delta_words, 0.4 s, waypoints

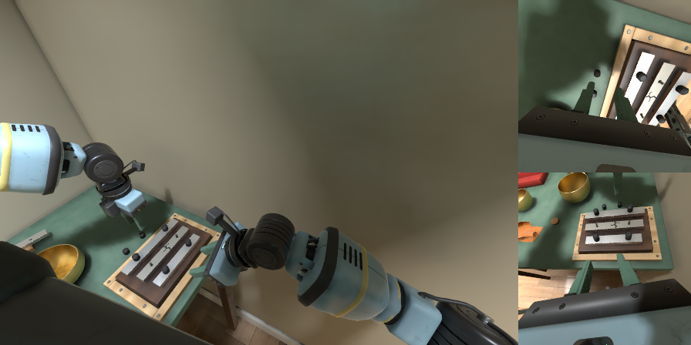R -129 466 250, -72 67 18, 24 0 97, 44. L -339 492 377, 1 100 0, 90 -1 -44, 36. Base. Camera 1428, 0 64 77, 100 0 0

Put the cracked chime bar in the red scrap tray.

R right 0 tipaway 0 L right 68 up 11 near 47 tipnear 1 B500500500
